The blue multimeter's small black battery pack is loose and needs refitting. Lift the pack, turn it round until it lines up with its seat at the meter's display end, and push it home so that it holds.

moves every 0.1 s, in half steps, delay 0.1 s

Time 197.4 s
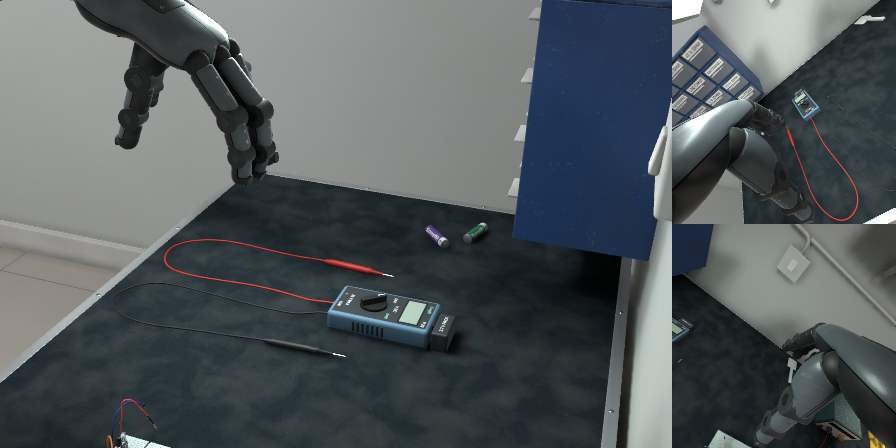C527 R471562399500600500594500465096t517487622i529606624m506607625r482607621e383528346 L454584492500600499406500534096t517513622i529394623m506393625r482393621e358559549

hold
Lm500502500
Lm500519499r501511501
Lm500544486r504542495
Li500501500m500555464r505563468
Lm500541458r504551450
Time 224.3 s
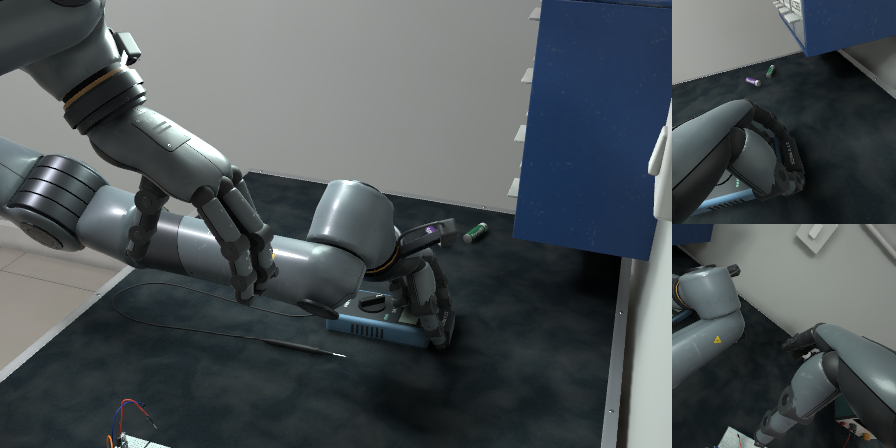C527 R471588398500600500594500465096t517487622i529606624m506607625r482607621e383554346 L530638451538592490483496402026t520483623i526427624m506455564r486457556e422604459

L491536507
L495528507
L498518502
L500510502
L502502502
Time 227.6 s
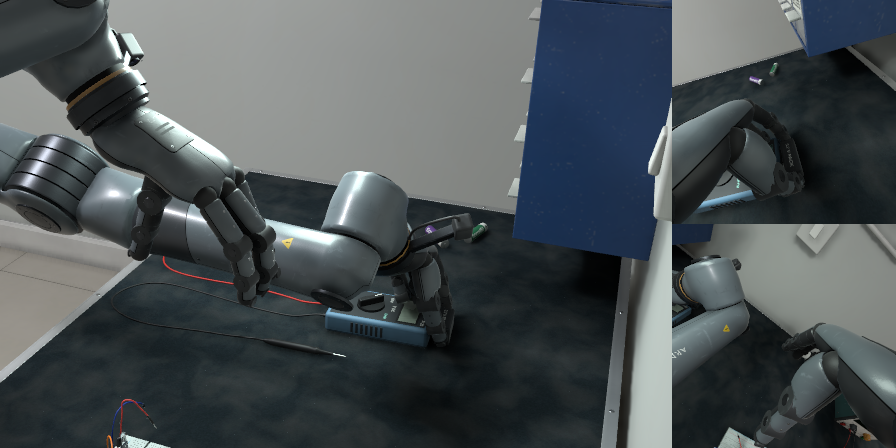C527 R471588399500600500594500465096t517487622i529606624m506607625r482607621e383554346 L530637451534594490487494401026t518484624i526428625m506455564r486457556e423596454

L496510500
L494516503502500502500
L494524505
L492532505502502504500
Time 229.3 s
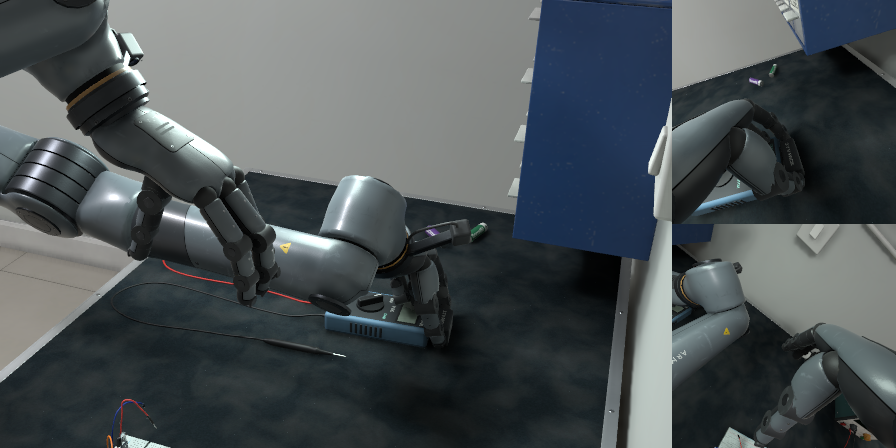C527 R471588399500600500594500465096t517487622i529606624m506607625r482607621e383554346 L529638451532594492486496401026t519484624i526428625m506455564r486457556e423597454

R500500500 L500496502
L500492502
L500492500t504480496
L500494500
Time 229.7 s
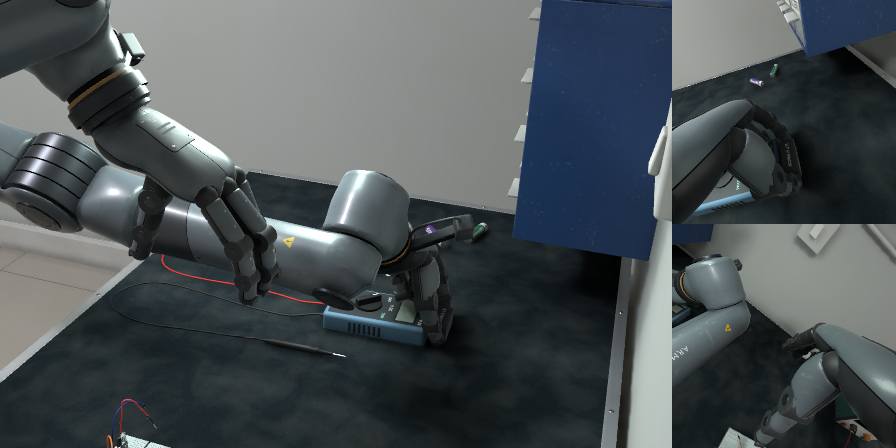C527 R471588399500600500594500465096t517487622i529606624m506607625r482607621e383554346 L530637452532594491487496401025t515483623i526428625m506455564r486457556e423595453

R500500500
Lt505480496
hold
hold
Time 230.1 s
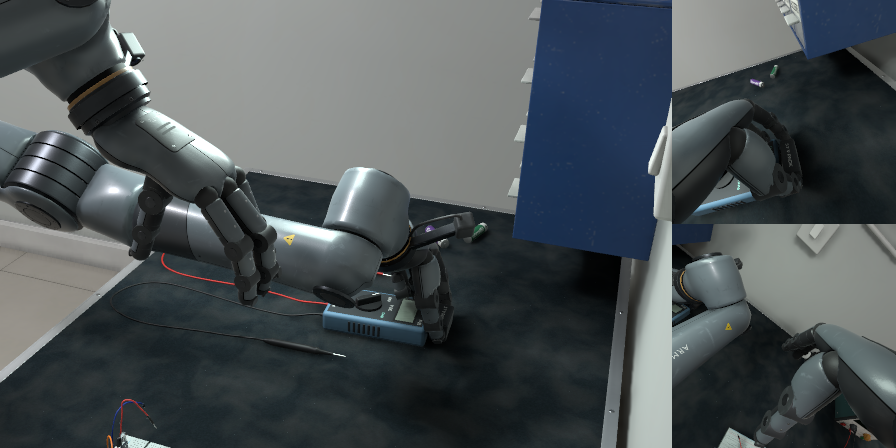C527 R471588399500600500594500465096t517487622i529606624m506607625r482607621e383554346 L530636452532594491486496401025t517483623i526428625m506455564r486457556e423594453

L498490500498496498500
L500480500498492496500
L502474500t505479496
L504478496
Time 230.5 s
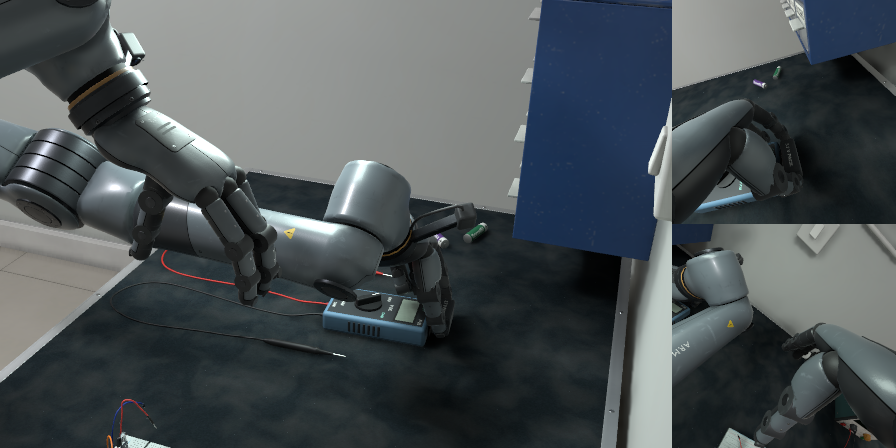C527 R471588399500600500594500465096t517487622i529606624m506607625r482607621e384554346 L530634452534594491490495401026t517483624i526428625m506455564r486457556e423594453

L505498491e501472486
L506514497e499478486
L507520507500498500500e498492500
R500500500 L504522504e503504508
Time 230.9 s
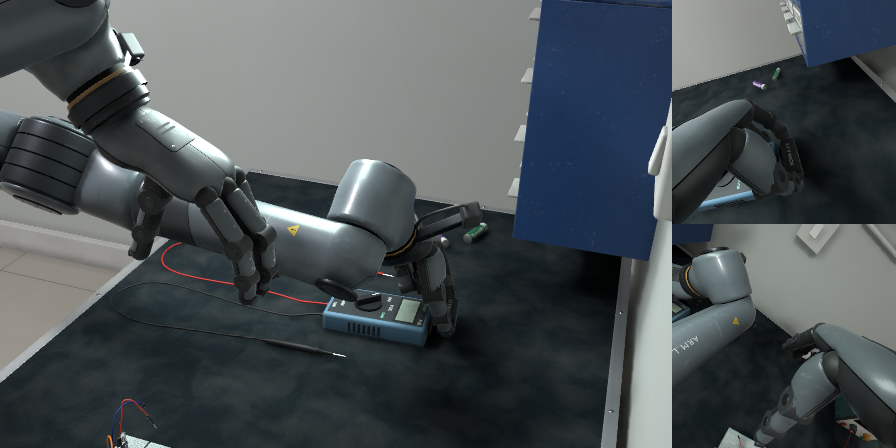C527 R471588399500600500594500465096t517487622i529606624m506607625r482607621e383554346 L531634450534594492490495401026t519484624i526428625m506455564r486457556e424588450

L501522506e503510512
L498516502
L500506500
L500502498
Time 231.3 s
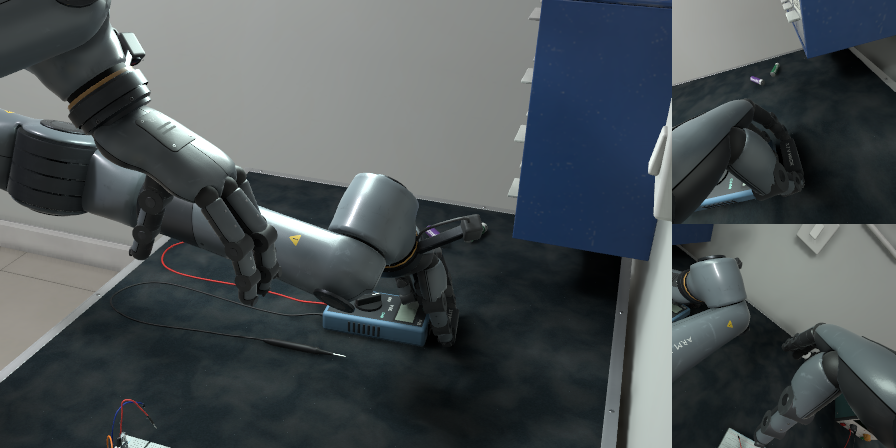C527 R471588399500600500594500465096t517487622i529606624m506607625r482607621e383554346 L531638451534594492490495401026t519484624i526428625m506455564r486457556e424589452

hold
hold
Lt503484497i498516496
Lt501495499i499505499
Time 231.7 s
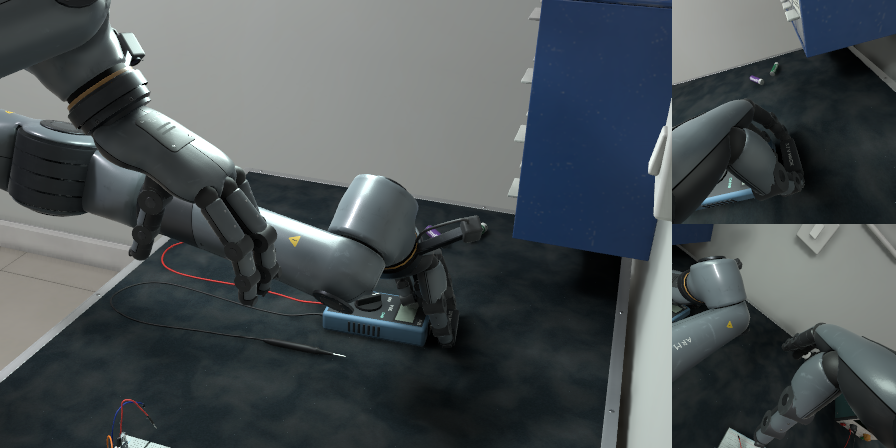C527 R471588399500600500594500465096t517487622i529606623m506607625r482607621e383554346 L531638451534594492490494401026t519484624i526428625m506455564r486457556e424590452

Lt500501500i500499500
Lt500501500
L500500500t500501500i500498500
Lt500502500i500498500
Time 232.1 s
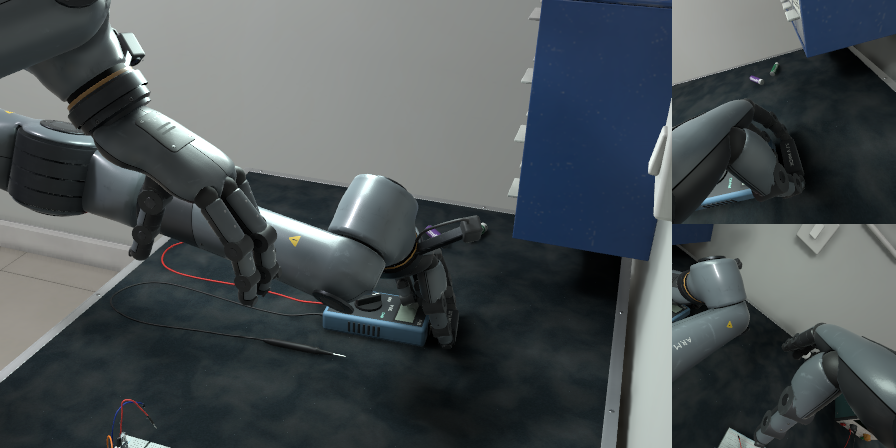C527 R471588399500600500594500465096t517487622i529606623m506607625r482607621e383554346 L531638451534594492490495401029t519486624i526426625m506455564r486457556e424590452

Lt500504500i501494500m500500502r500501502
Lt499503500m500501506r500501505
Lt499501500m500500506r500501505
Lm500500506r500501505
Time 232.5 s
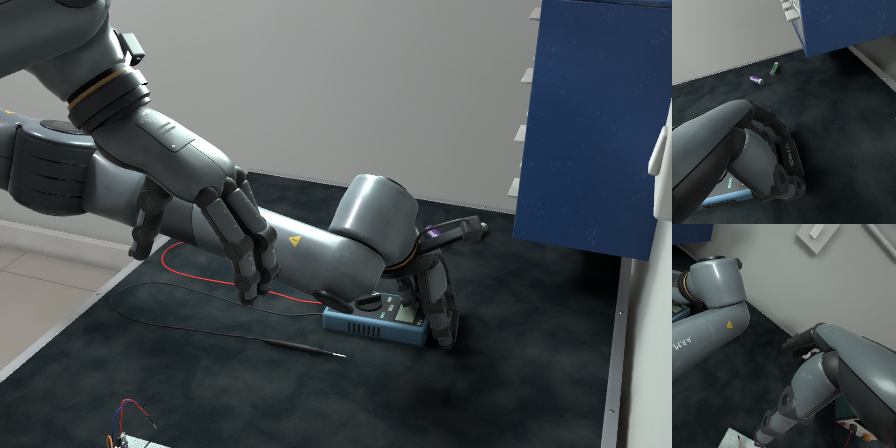C527 R471588399500600500594500465096t517487622i529606624m506607625r482607621e383554346 L531638451534594492490495401034t518489624i527420625m506456567r487458559e424590452

Lt499499500m500500506r500501505
Lr500501504
L500498500r500501503
L502490496500498498500
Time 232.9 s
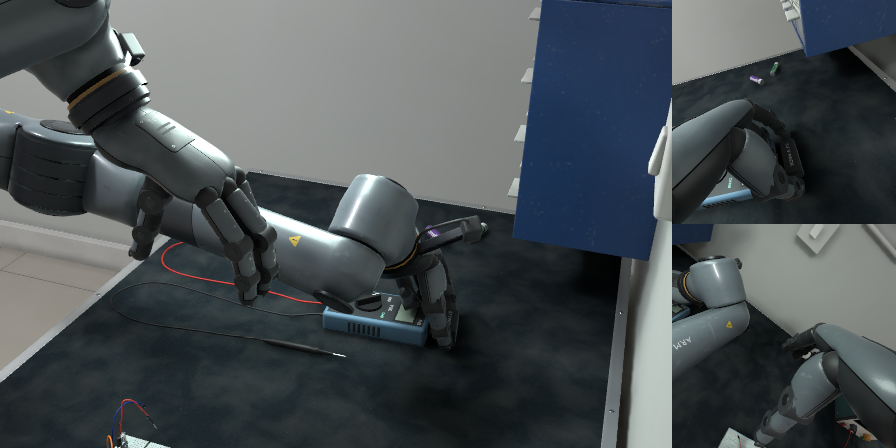C527 R471588399500600500594500465096t517487622i529606624m506607625r482607621e383554346 L531638451534594492490495401034t517488624i527420625m506456574r487459566e424590452

L504488498500496496500e505490508
Lr500500501e507492509
hold
hold
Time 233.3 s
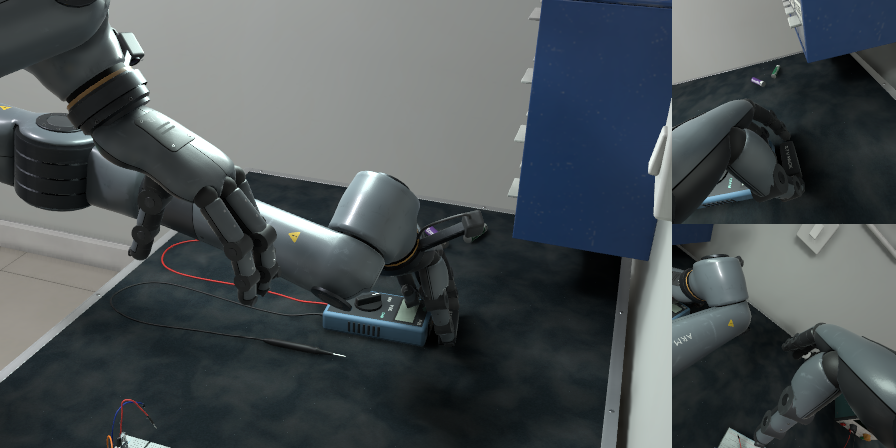C527 R471588399500600500594500465096t517487622i529606624m506607625r482607621e383554346 L532637451535593492492495400034t517488624i527420625m506456574r487460567e424588453

hold
L498498500500498500500t500497500i500503500
L498500500t500495500i500505500
hold
Lt500496500i500505500
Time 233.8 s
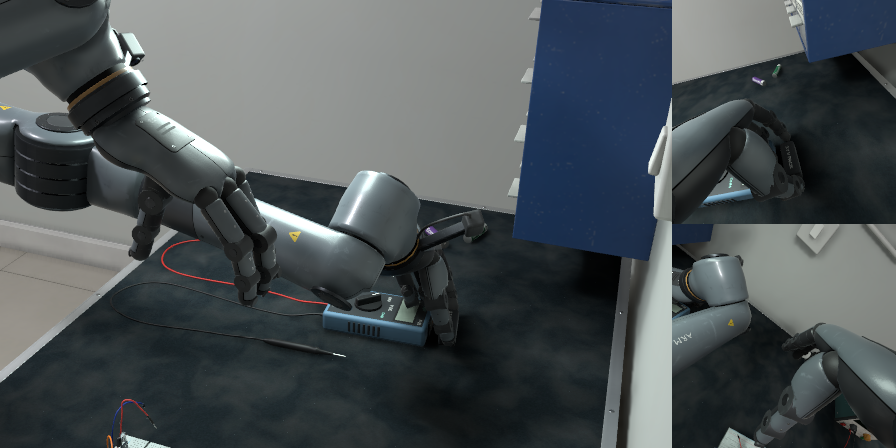C527 R471588399500600500594500465096t517487622i529606624m506607625r482607621e383554346 L532637451535593492493494400030t517486624i526422625m506456574r487460567e424588453

Lt500496500i500505500
Lt500498500i500503500
Lt500490498i499509498m500500498r500500498
Lt501483497i499516496m500500497r500500497
Lt502481496i499518495m500500497
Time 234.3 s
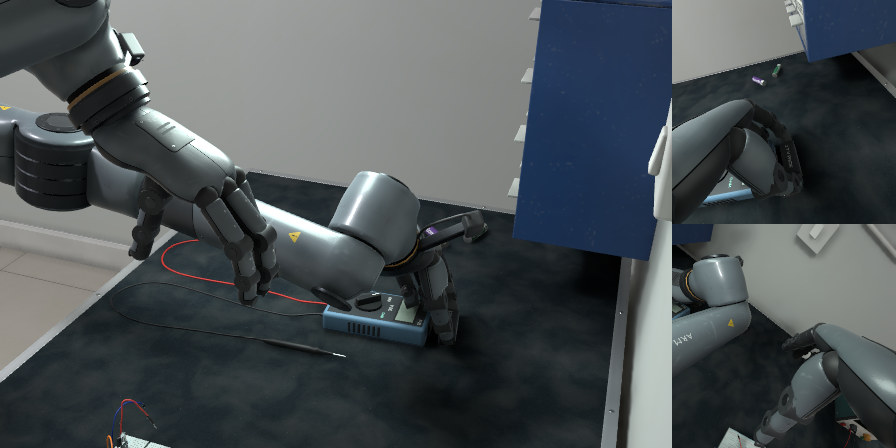C527 R471588399500600500594500465096t517487622i529606624m506607625r482607621e383554346 L532637451535593492493495400026t517483624i526425625m506456574r487460567e424588453

Lt503480496i499520495m500500497r500500497
Lm500500497r500500497
Lm500500497r500500497
Lm500500497r500500497
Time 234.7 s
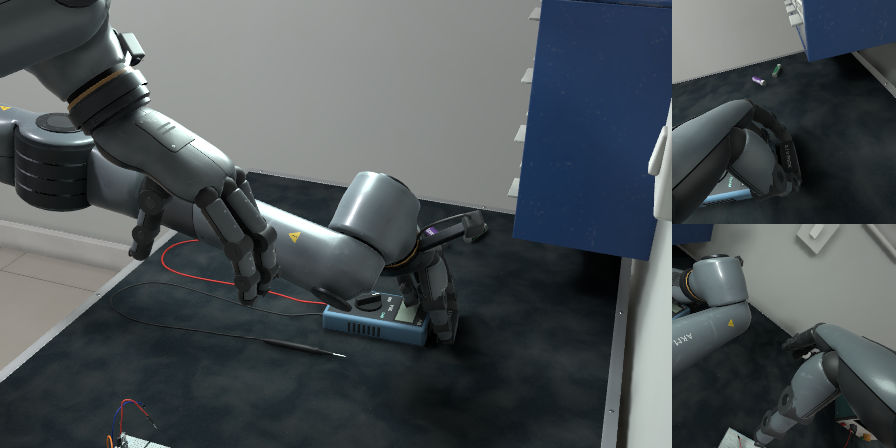C527 R471588399500600500594500465096t517487622i529606624m506607625r482607621e383554346 L532637451535593492493495400024t515482623i526426624m506456569r487460562e424588453

hold
Lm500500497r500499497
hold
L498500500502500502500e505492512
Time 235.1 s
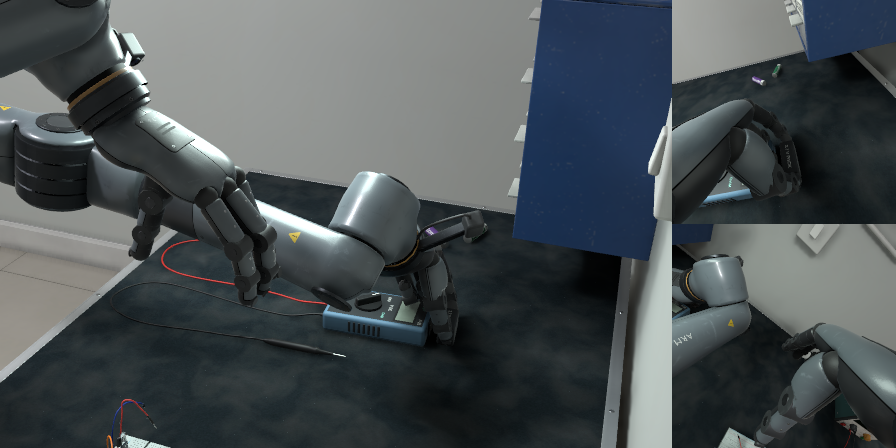C527 R471588399500600500594500465096t517487622i529606624m506607625r482607621e383554346 L532637451535593492493495400024t515482623i526426624m506456566r487459559e424588453

L498490500502504502500t504480496m500499498r500499499e511496549
L498478502500508500500
L498476504498508498500
L496488502
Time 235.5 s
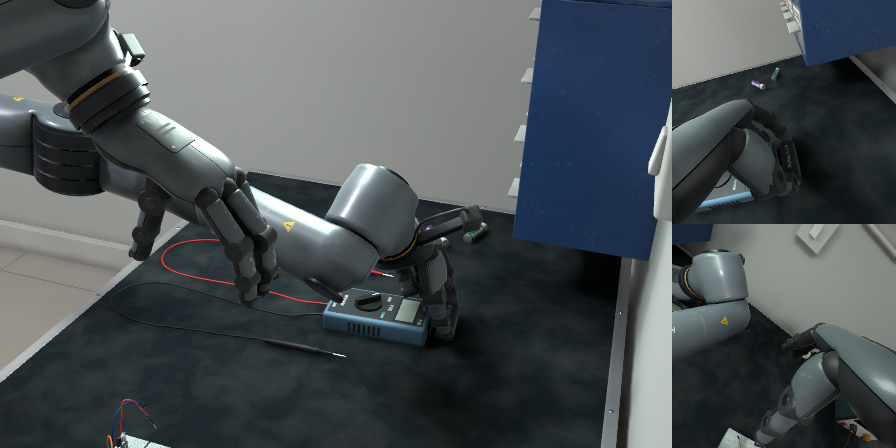C527 R471588399500600500594500465096t517487622i529606623m506607625r482607621e383554346 L531634451535593492489495401025t516482623i526426624m506455564r487458557e427588462

L494504501
L492514501
L494514503
L496510502
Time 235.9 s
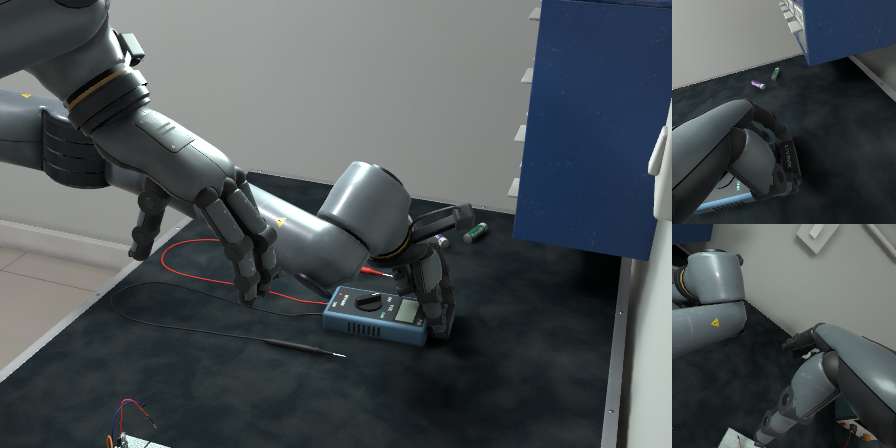C527 R471588399500600500594500465096t517487622i529606624m506607625r482607621e383554346 L530635451535593491488495401025t516482623i526426624m506455564r487458557e427589469

L496508500
L498506500
L500504500
hold
hold
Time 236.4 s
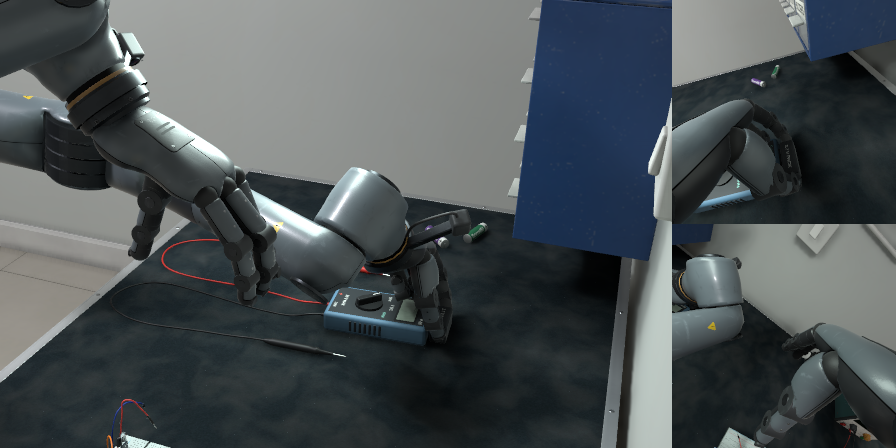C527 R471588399500600500594500465096t517487622i529606624m506607625r482607621e383554346 L530636451535593491488495401025t516482623i526426625m506455564r487458557e427590469

L498508500
L496514500
L494520501
L492526501
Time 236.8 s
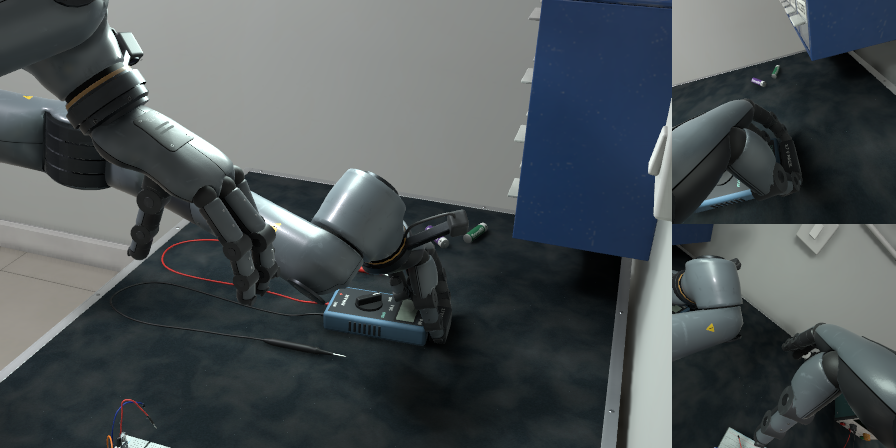C527 R471588399500600500594500465096t517487622i529606624m506607625r482607621e383554346 L529637451536593491488495401025t517482623i526426624m506455564r487458557e427590470

L492532501
L492536501
L490538501
L490538501
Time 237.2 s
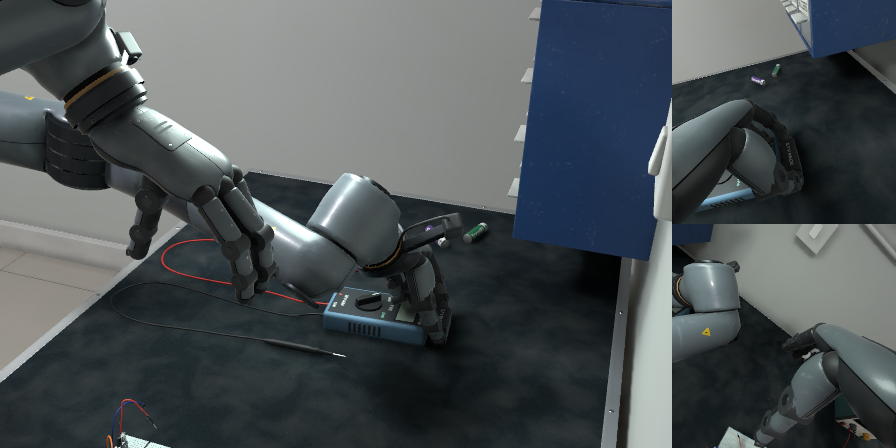C527 R471588399500600500594500465096t517487622i529606623m506607625r482607621e384554346 L529637451537592491488495401025t519482623i526426624m506455564r487458557e427591472

L492538501
hold
hold
L496528500
L500520500
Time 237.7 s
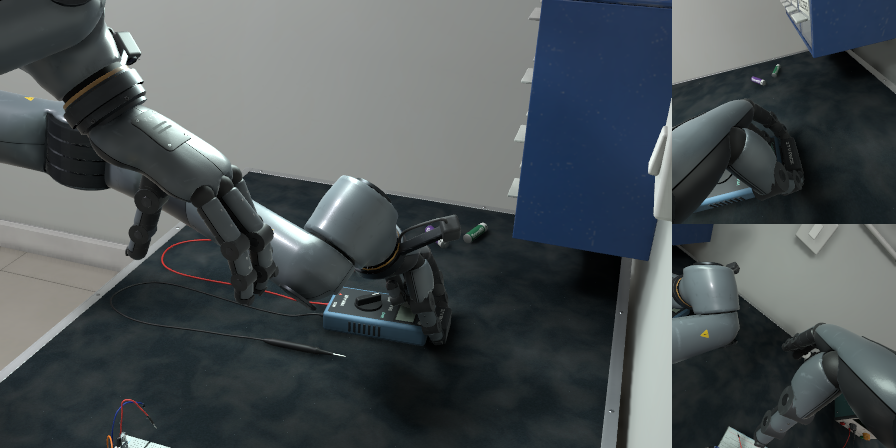C527 R471588399500600500594500465096t517487622i529606624m506607625r482607621e383554346 L529638451537592491487496401025t520481623i526426624m506455564r487458557e427591473

L500514500
L502508500
L502502500
L504496500
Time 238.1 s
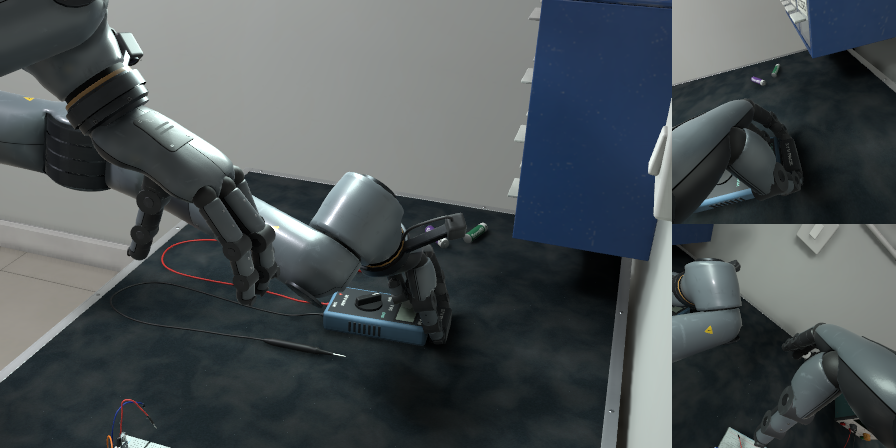C527 R471588399500600500594500465096t517487622i529606624m506607625r482607621e383554346 L529637451535593491488495401025t518482623i526426625m506455564r487458557e427591470

R500500500 L502494500
L500490500
L500488500
L500490500
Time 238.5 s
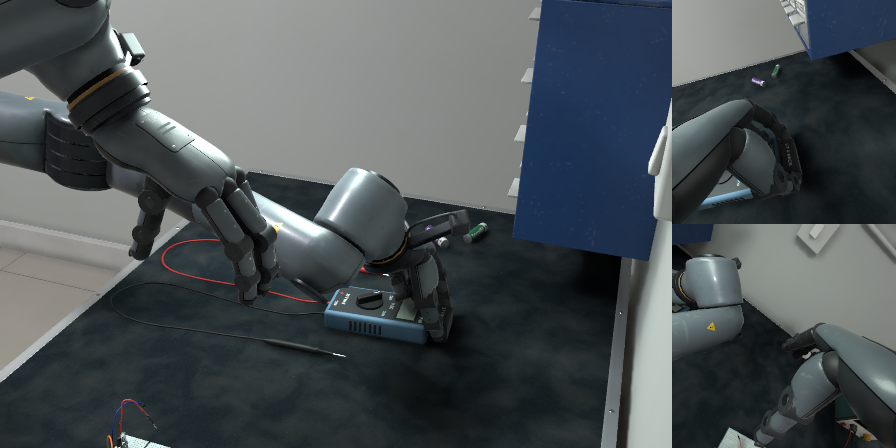C527 R471588399500600500594500465096t517487622i529606624m506607625r482607621e383554346 L529636452535593491488495401025t517482623i526426625m506455564r487458557e427590470

hold
hold
L500498500
hold
Lt504481496r500499499
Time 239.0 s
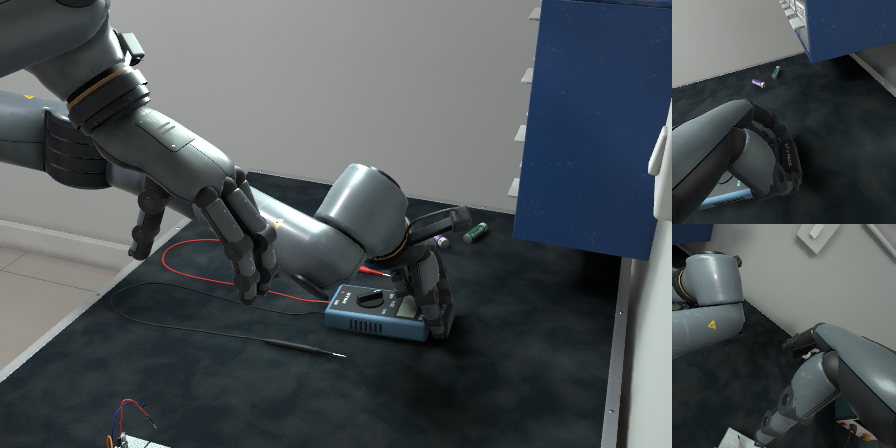C527 R471588399500600500594500465096t517487622i529606624m506607625r482607621e383554346 L530635451535593491488495401025t516482623i526426625m506455564r487458557e427589470

L498502500
L498506500
L500508500
L500508500
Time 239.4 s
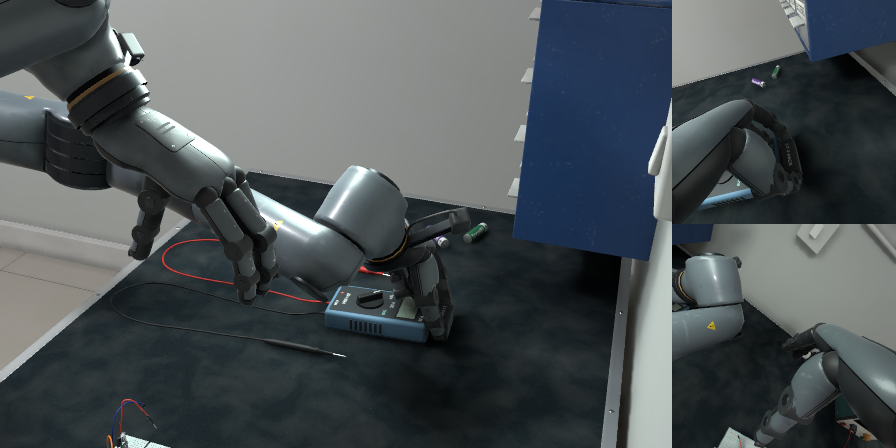C527 R471588399500600500594500465096t517487622i529606624m506607625r482607621e383554346 L529636451535593491488495401025t517482623i526426625m506455564r486457556e427590470

hold
hold
Lt505480496
hold
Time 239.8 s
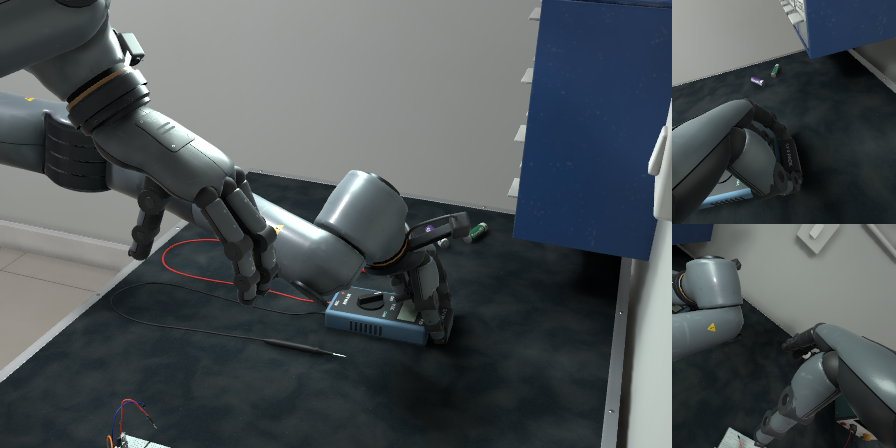C527 R471588399500600500594500465096t517487622i529606624m506607625r482607621e383554346 L529637451535593491488495401025t517482623i526426625m506455564r486457556e427590469

L500500500t503485498i498515497
Lt501495499i500505499
Lt499500500i500499500
L498500498t499501500i500499500
Lt500502500i500499500
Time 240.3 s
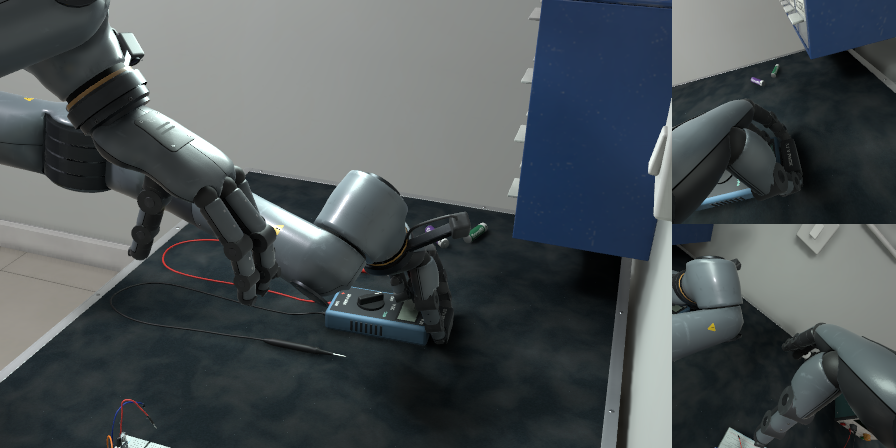C527 R471588399500600500594500465096t517487622i529606623m506607625r482607621e383554346 L530637451535593491488495401027t517483623i526424625m506455564r486457556e427590469

Lt500502500i500499500
Lt500506500i500495500m500500502r500501502
Lt500510500i501488500m500501505r500501505
Lt500509500m500502507r500501505
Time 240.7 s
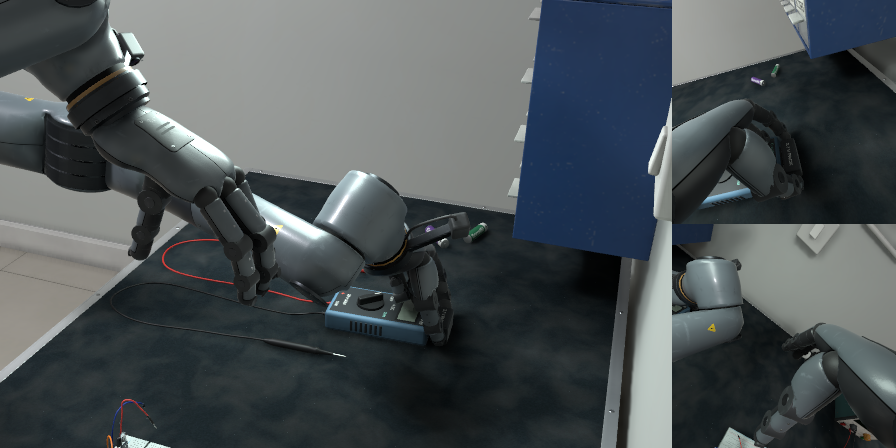C527 R471588399500600500594500465096t517487622i529606624m506607625r482607621e383554346 L529637451535593491488495401033t517487623i527420625m506455565r487458557e427590469

Li501495500m500501507r500501505
Lm500500506r500501505
Lr500501504
Lr500501503
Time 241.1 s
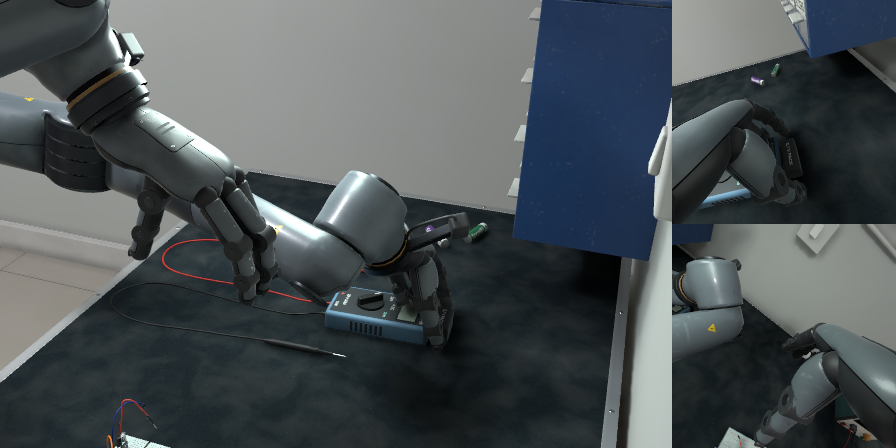C527 R471588399500600500594500465096t517487622i529606624m506607625r482607621e383554346 L529637451535593491488495401044t517495623i527412625m506456574r487459565e427590469

Lm500500501
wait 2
L500496500
L500478500
L498458500
L488436501
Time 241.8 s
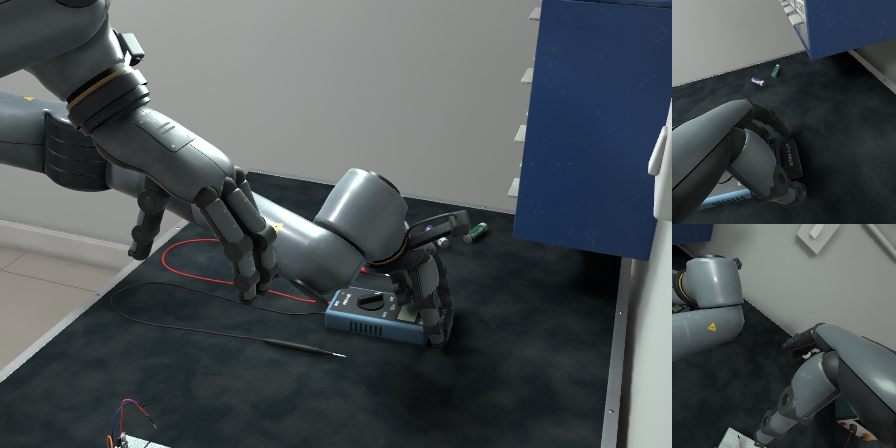C527 R471588399500600500594500465096t517487622i529606624m506607625r482607621e383554346 L529635451535593491488495401044t517495623i527413625m506456575r487460566e427590470

L476428504e505472548
L457440508e503480568
L439460510e496494579
L437476510
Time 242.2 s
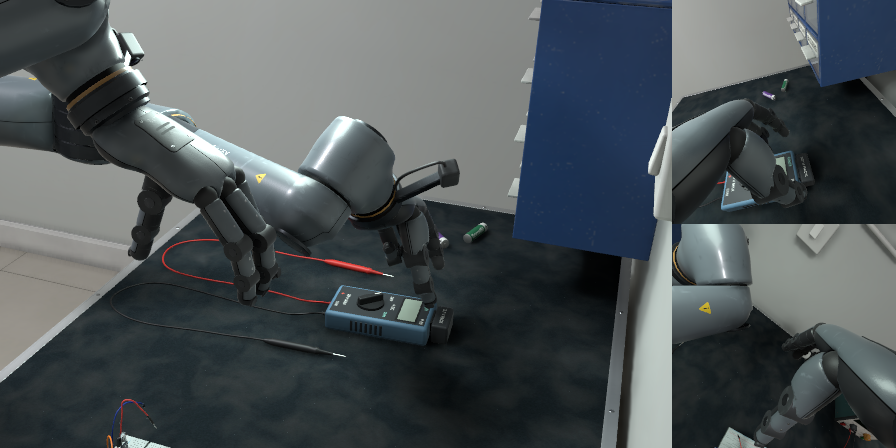C527 R471588399500600500594500465096t517487622i529606624m506607625r482607621e383554346 L523621452535593491488495401044t517495623i527413625m506456575r487460566e427585484

L443482510
L452488507
L464492506
L480498502
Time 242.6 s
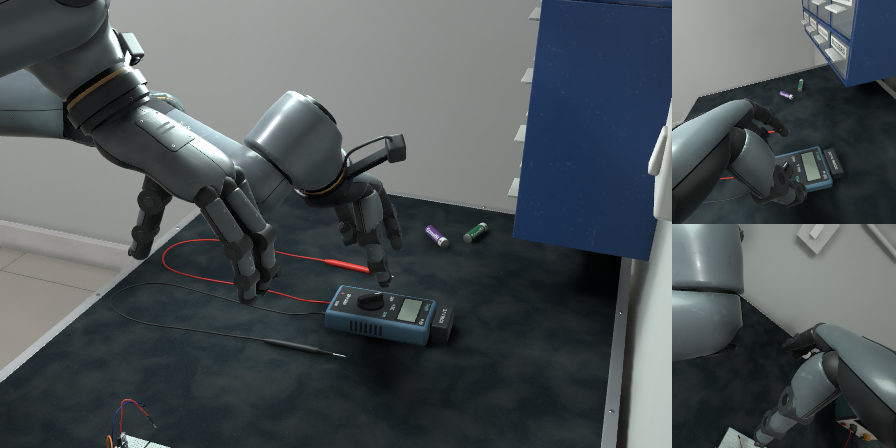C527 R471588399500600500594500465096t517487622i529606623m506607625r482607621e383554346 L511617454536593491488495401044t517495623i527413625m506456575r487460566e425586494

L492500501
hold
hold
hold
hold
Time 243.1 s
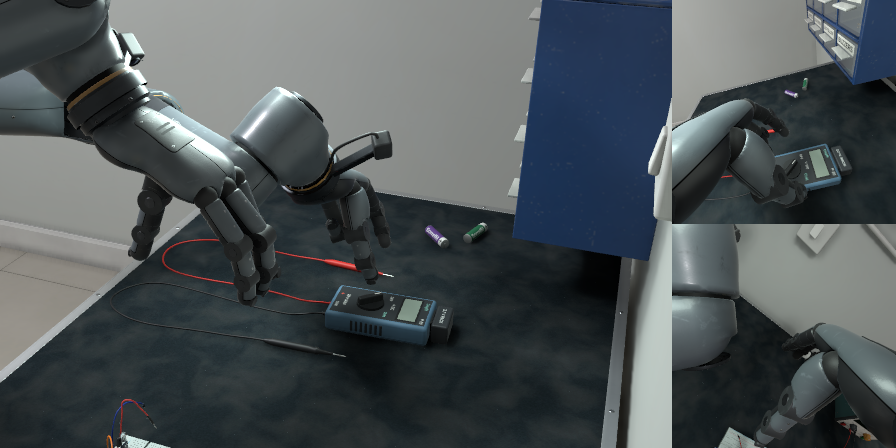C527 R471588399500600500594500465096t517487622i529606624m506607625r482607621e383554346 L510617454535593491488495401044t517495623i527413625m506456575r487460566e425586495

hold
L500502498
hold
hold
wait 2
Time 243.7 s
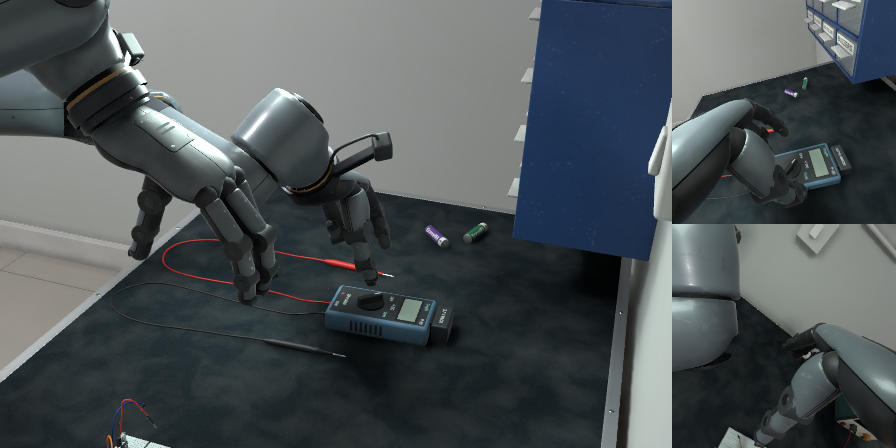C527 R471588399500600500594500465096t517487622i529606624m506607625r482607621e383554346 L510617454535593491488495401044t517495623i527413625m506456575r487460566e425586494

hold
hold
hold
hold
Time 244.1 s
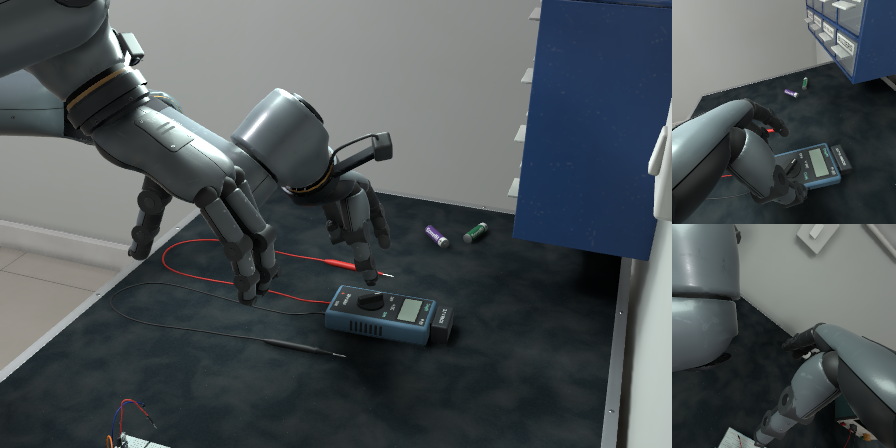C527 R471588399500600500594500465096t517487622i529606624m506607625r482607621e383554346 L510617454535593491488495401044t517495623i527413625m506456575r487460566e425586494

hold
hold
hold
hold
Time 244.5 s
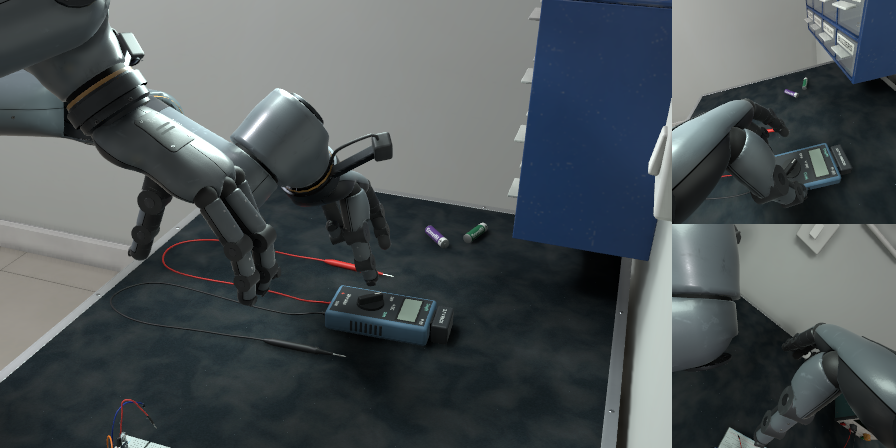C527 R471588399500600500594500465096t517487622i529606624m506607625r482607621e383554346 L510617454535593491488495401044t517495623i527413625m506456575r487460566e425586494

done
